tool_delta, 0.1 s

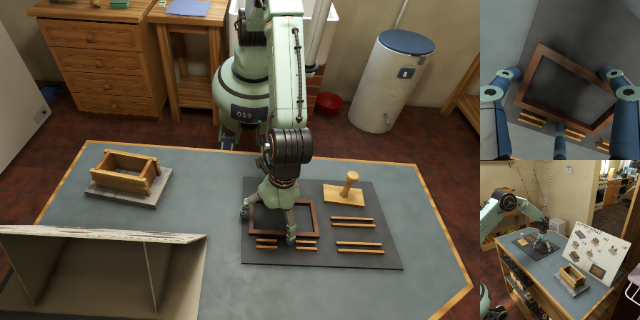R 107 632 395, 0 100 1, 100 1 -4, 135, tips 0 -75 146, 65 38 147, -66 38 147. Base. Camera 655, 3 73 68, 100 -3 0

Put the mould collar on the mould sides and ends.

R500500500500500500492t500503500i495498500m504498500 B500500500
